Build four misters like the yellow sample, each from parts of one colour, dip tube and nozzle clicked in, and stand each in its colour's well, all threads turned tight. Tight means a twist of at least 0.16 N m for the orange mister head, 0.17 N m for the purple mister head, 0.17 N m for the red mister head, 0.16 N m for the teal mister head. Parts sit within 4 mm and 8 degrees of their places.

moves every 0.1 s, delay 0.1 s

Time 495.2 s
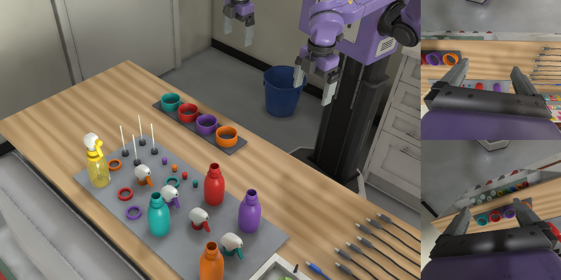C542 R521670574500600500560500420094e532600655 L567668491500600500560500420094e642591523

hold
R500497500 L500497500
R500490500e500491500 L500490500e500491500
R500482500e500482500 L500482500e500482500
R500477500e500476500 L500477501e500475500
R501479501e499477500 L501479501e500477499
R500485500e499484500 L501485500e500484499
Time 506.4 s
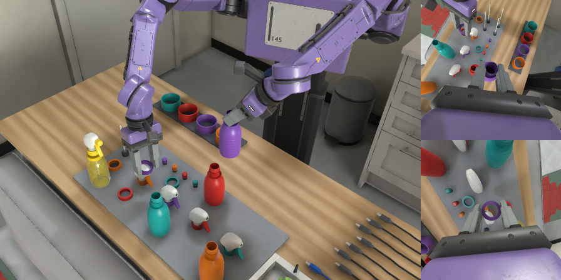C542 R457702458506598483428492431042e460618546 L509667468445577532551500586026e602594499

R522491540508467499500e494483519 L484520570500504500500
R522491541507467498500e494485518 L484521570500504500500
R522491541507466497500e494487519 L484520569501504500500
R522492541506466496500e493490519 L485521569501504500500
R522492540506467495500 L484521569500504500500
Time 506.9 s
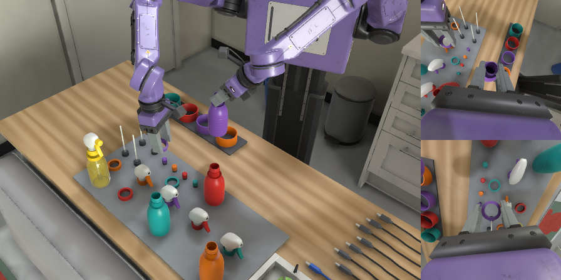C542 R467698476512599498473502404042e457612555 L501676500447577536556500583026e596590507

R522492540506467494500 L485523568500505500500
R521492539505468493500 L486525561500504500500e481508507
R520492537505470492500 L489524551501504500500e484514497
R518493532504474493500 L492520534e489514492
R515495525503479494500 L496514518e493511492
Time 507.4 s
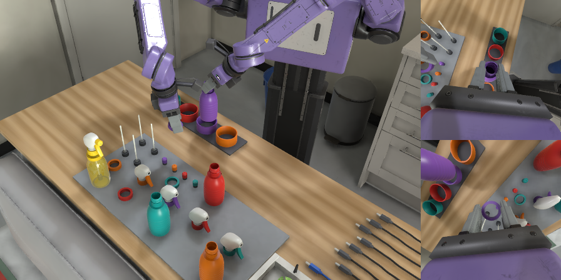C542 R475694492518598512519508402042e455609562 L495686526450577539561500579026e589592510

R509497515502487496500 L499508507
R504499507 L500504503
hold
hold
L500500500
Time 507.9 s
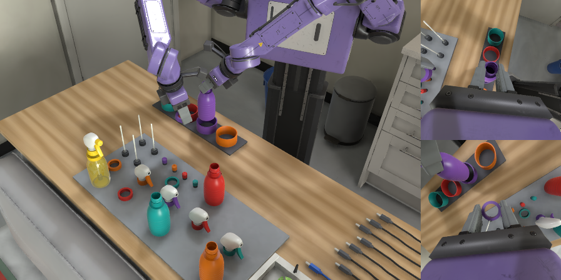C542 R479693499521596518538509408042e454609565 L494690531450577540562499578026e587595508

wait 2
L501505499500500501500
L501511499
L501519498500501501500
L501523498
L501524499500500501500
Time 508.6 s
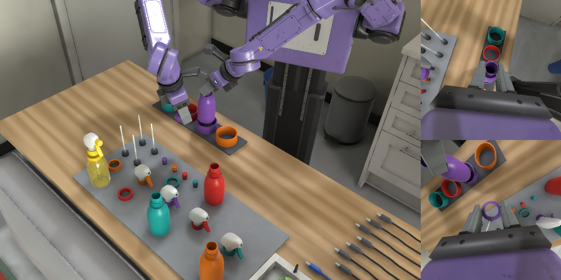C542 R479693499521596518538509408042e454609565 L494695531449576541563500578026e586599505

L501521500
L500514500
L500508501500500500526
hold
hold
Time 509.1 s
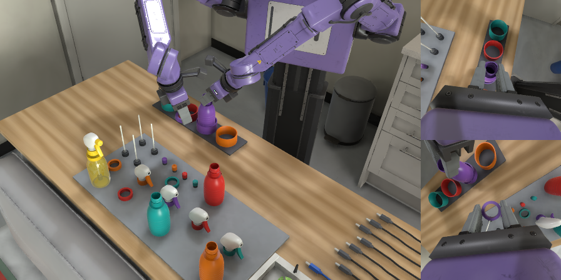C542 R479693498521596518538509408042e454609565 L494702531449576541562500578044e584603503

hold
L500498499
L500490500
L500481500
L501477500
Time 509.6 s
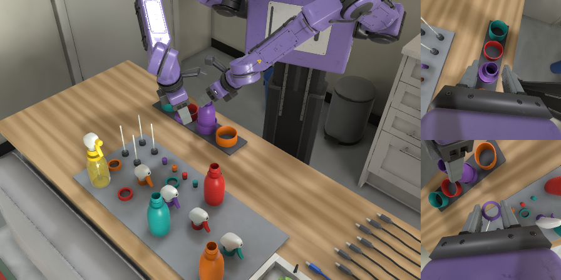C542 R479693498521596518538509408042e454609565 L494699531449576541562500578052e585601504

L503480498
L505487495500499500500
R501499501 L508493489500498500482
R504498506500497499500 L519501476500495499500
R507497514500494498500 L530506462500493499500
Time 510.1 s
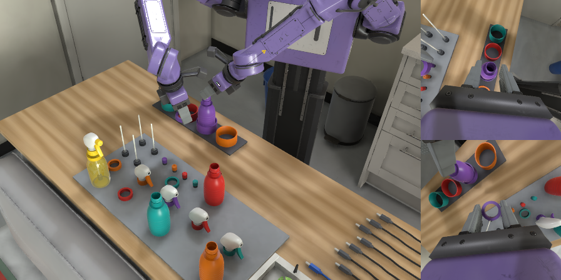C542 R479693499521596518538509408042e454609565 L496693528448576540561501579034e588597505

R513496525501489497500 L539512452500491499500
R518494533502486496500 L543515448500491499500
R522493540502483494500 L543517448500491499500
R523493544502482493500 L540517452500491499500
R523494546502481492500 L534515459499492499500
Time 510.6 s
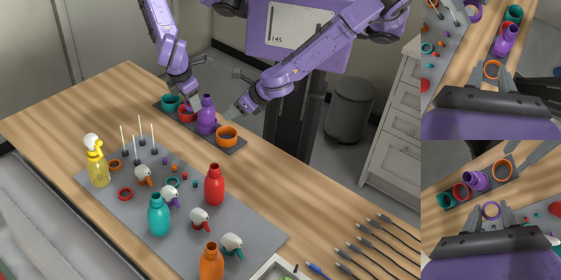C542 R486691512523594524556507417042e451608572 L514699506444576532550500587034e602597495

R522496544502482492500 L527512467499494499500
R519500538502484493500e495504519 L516507480499496500500
R515504531501487494500e497504514 L507503491
R510506520501491496500 L502501498
R506506511501495497500
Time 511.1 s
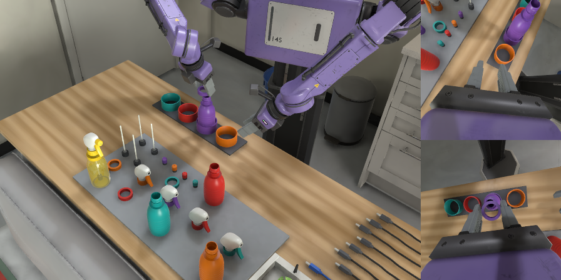C542 R495691530526591532576501435042e448610584 L523703495442577527543500590034e612600489

R503505505501497498500
R501504502
hold
R500501500
hold
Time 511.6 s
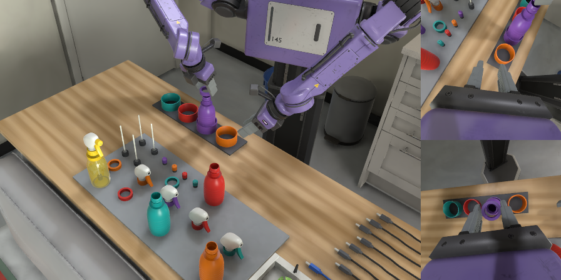C542 R496692531527591533578500437042e448611583 L523703495442577527543500590034e612600489

hold
R500500500
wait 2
R501503501500499499500
R501507501501499498500
R500511501
R500513500
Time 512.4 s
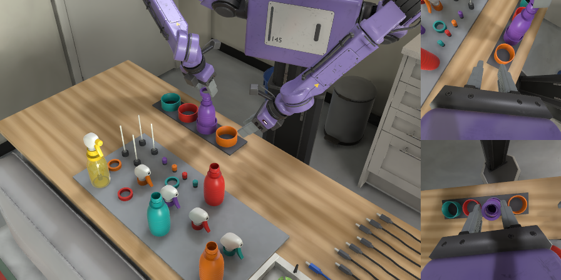C542 R496694532528590534578499438042e448612582 L523703495442577527543500590034e612600489

R500517500
R500519500
R500517500
R500512500499500500516
hold
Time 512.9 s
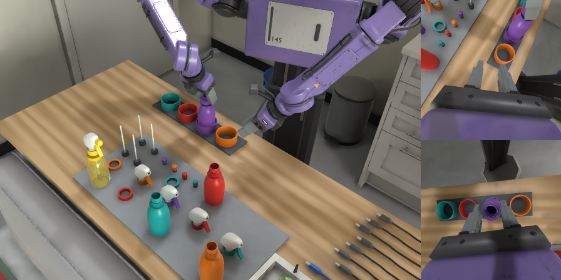C542 R496702531528590534578499438058e447614579 L523703495442577527543500590034e612600489

hold
hold
R500499500
R500490500 L500500500
R500481500
R500475498500501501500
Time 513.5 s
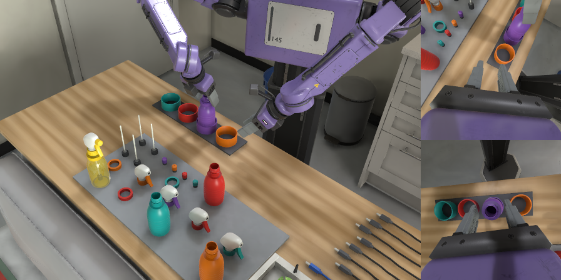C542 R496701531528590533578499438058e447614580 L523703495442577527543500590034e612600489

R499477496501503502500
R498484491501506503500
R495492484501509505500
R489498467501517509500
R484502450501525513489
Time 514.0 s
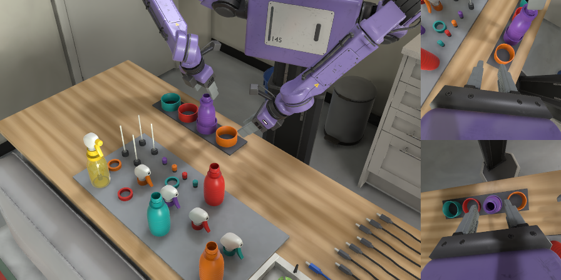C542 R495693527526591532572503431058e449610579 L523703495442577527543500590034e612600489

R481506438501531515500
R480509434500533515500e518494455
R480511434499534515500e519498456
R479511435498534514500e520502457
R479511435497535514500e521506459
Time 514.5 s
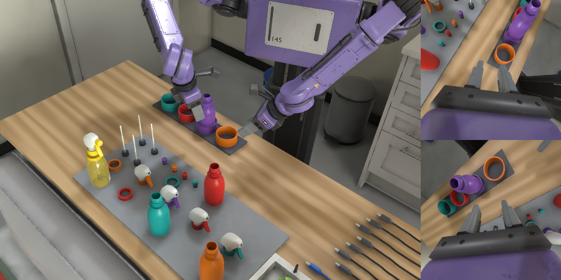C542 R486696500518596523529517406047e457608559 L523703495442577527543500590034e612600489

R479511434496535513500e522510459
R479512434495535512500
R479513434495536511500
R479514435494536511500
R480515437494535510500
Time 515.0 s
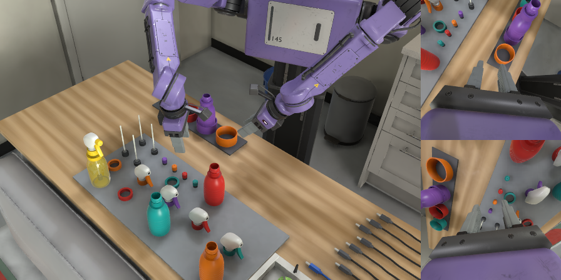C542 R476701470509599511472513405047e468616540 L523703495442577527543500590034e612600489

R482517444493532508500
R485518453494527506500
R489515469495519504500
R494511484496511503500
R497506494497505502500
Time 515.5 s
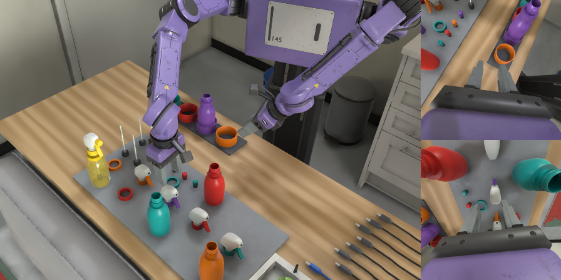C542 R470708449502600502435502424047e478630528 L523703495442577527543500590034e612600489

R498503498
R499502499500501501500
hold
hold
hold
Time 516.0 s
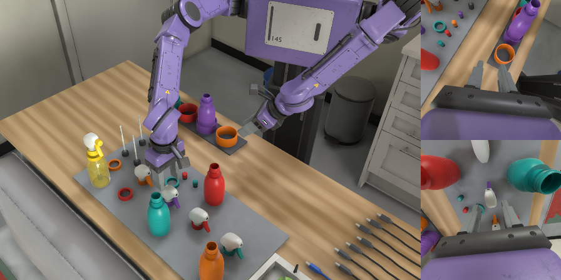C542 R469710448500600500432500427047e478630528 L523703495442577527543500590034e612600489

R500499501
hold
hold
R500515501
R500531501500501500500
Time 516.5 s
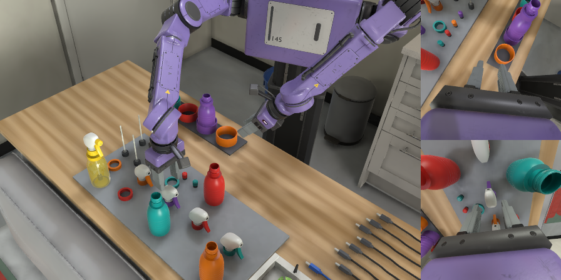C542 R469710448500600500432500427047e478631528 L523703495442577527543500590034e612600489

R499542501
R499540501
R500528501499501500500
R501514500499500500460
R500503500499500500460
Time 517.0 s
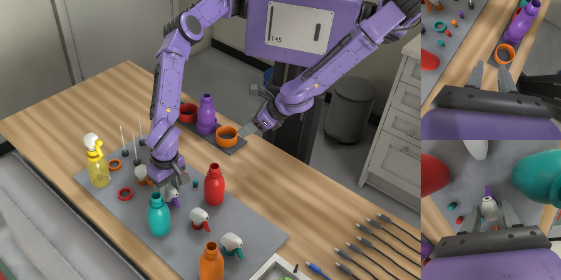C542 R469725448500600500431500428047e479640526 L523703495442577527543500590034e612600489

R500500500500500500465
hold
R500498500
R500489500
R500478501
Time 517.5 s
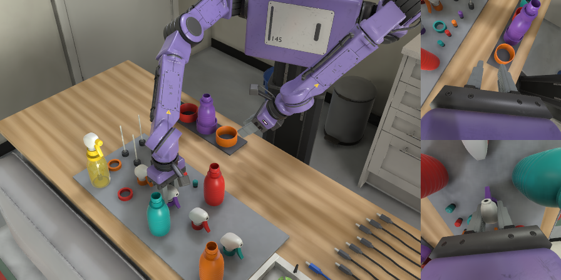C542 R469725448500600500431500428028e479640526 L523703495442577527543500590034e612600489

R497468507500502500500e491471508
R493462514500505500500e486462515
R485454526500509500500e478452525
R480447535500511499500
R477444541501512499500
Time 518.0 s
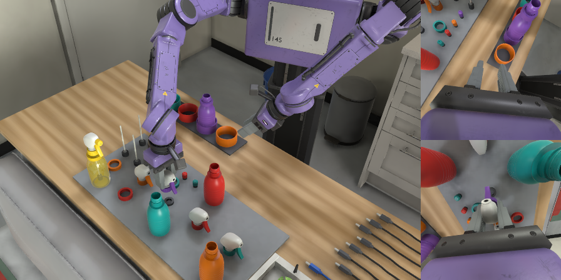C542 R466709454499600499426499433028e471621535 L523703495442577527543500590034e612600489

R478446542501511499500
R481453537501510500500
R485463529501508500500
R491478518
hold
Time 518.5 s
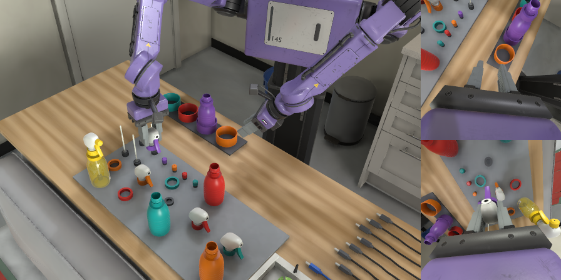C542 R457688470500600499417499445028e463607551 L523703495442577527543500590034e612600489

R499498502501501500500
hold
hold
B500500499
B500500489
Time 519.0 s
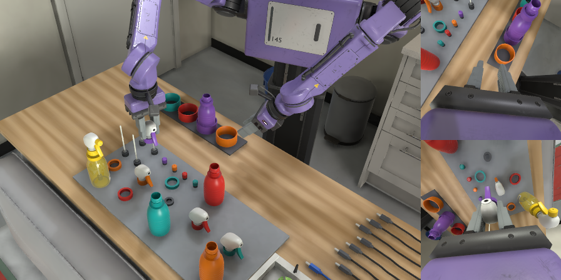C542 R456687471500600500416500446028e463607551 L523703495442577527543500590034e612600489

B500500472
R498500501 L499500501 B500500454
B500500445
B500500447
L499500501 B500500458
